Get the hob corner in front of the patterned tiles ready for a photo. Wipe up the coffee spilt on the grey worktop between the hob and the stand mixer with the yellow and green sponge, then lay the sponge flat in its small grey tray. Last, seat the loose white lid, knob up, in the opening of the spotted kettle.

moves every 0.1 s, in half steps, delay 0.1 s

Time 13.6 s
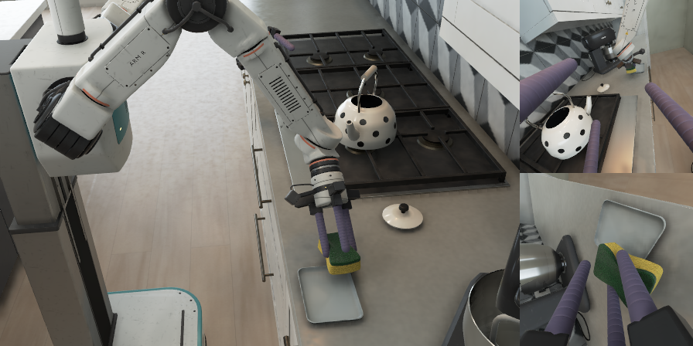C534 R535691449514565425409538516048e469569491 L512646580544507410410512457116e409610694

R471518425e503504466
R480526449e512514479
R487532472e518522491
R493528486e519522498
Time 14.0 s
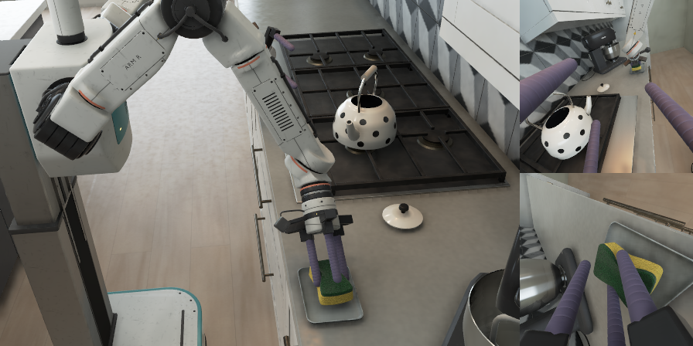C534 R530695436514565426409538516048e469569483 L512646580544507410410512457116e409610694

R496520494501500498519e513516500
R497506496
R496496498500500500540
R498496499500500500528
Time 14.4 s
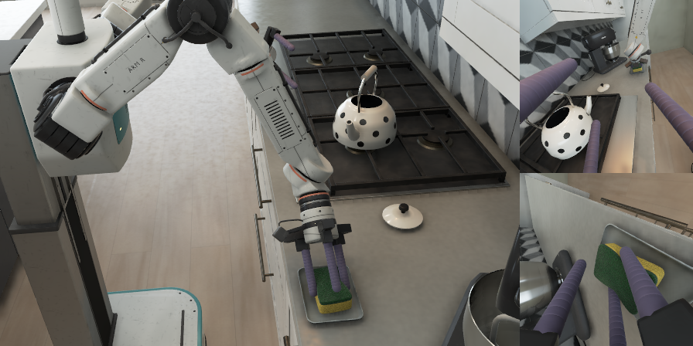C534 R529699434515565425409538516073e471572483 L512646580544507410410512457116e409610694

hold
hold
hold
hold
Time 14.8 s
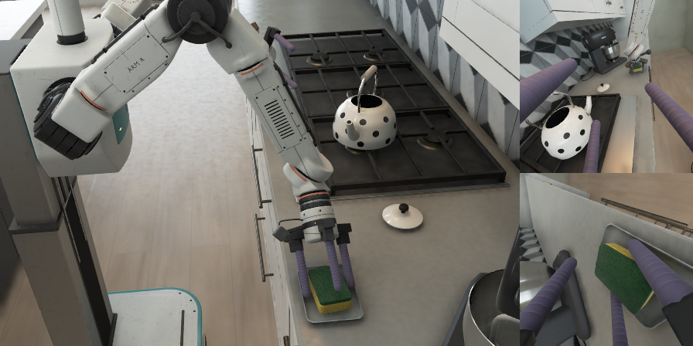C534 R530699434514565425409538516089e471572483 L512646580544507410410512457116e409610694

hold
hold
R497498501
hold
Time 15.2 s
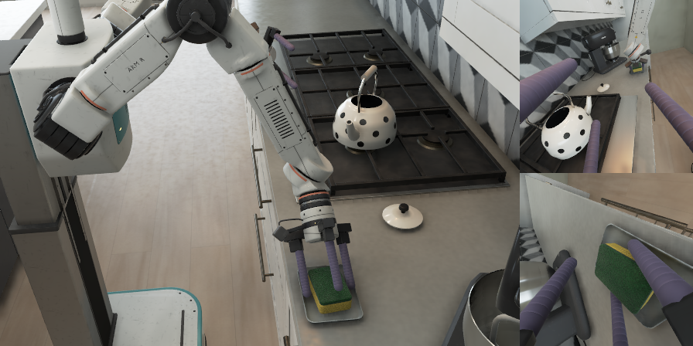C534 R530699434514565425409538516089e471572483 L512646580544507410410512457116e409610694

hold
hold
R497486501 L506504487502496501500
R496472503500500500503 L514510475504492500489
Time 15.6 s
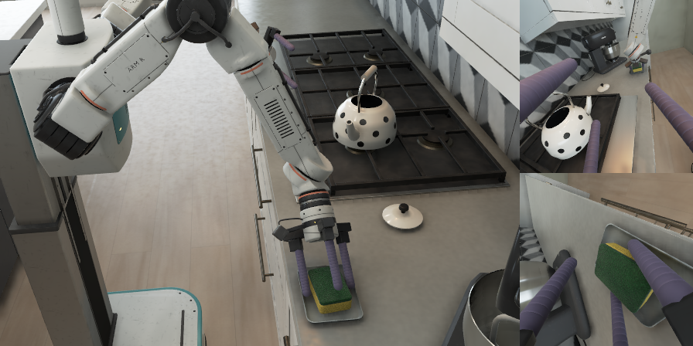C534 R529698434514565425409538516089e471572483 L512646580544507411411512457116e409610694

R496462503502498501500 L520514467506490501500e538498489
R495460502502496501500 L524518463508490502500e546498486
R492460503500496500500 L525518461508488502500e545508488
R495466502 L522516466506490501500e539522492
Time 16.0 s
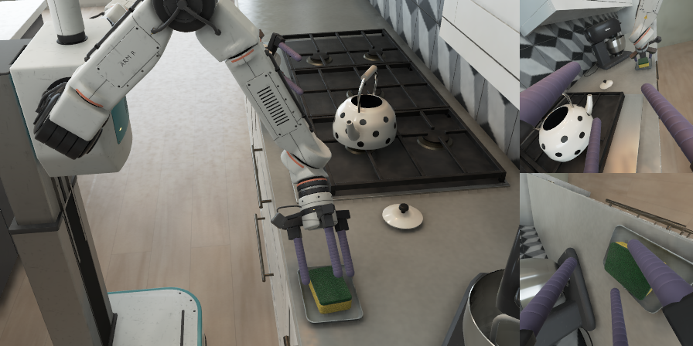C534 R529690435516566426409538514089e466566482 L517650573550512414414513451105e416610692

R496480500500498500500 L511510481504494500500e524528496
Le505526503
Le497524505
R498498499 Le501520503
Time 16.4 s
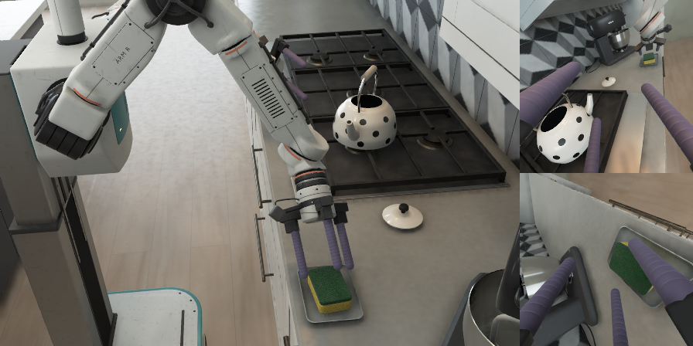C534 R529687435517566426408538513092e463563482 L520652570554514417416514448105e421616692

R498498499 Le501518503
hold
L496498498e502514501
Le502516501
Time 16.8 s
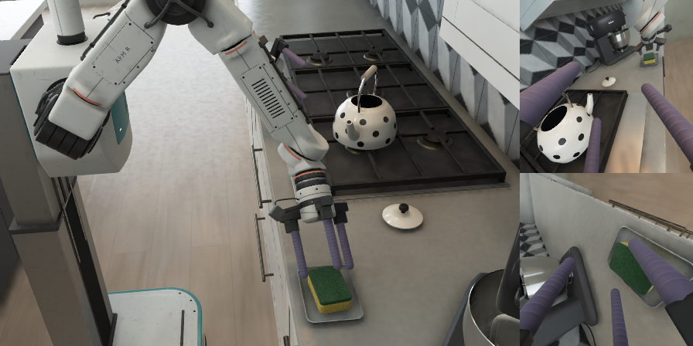C534 R528687436517565426408538513092e463563482 L520652570554514417416515448105e420619693

hold
Le502512501
hold
Le502512501
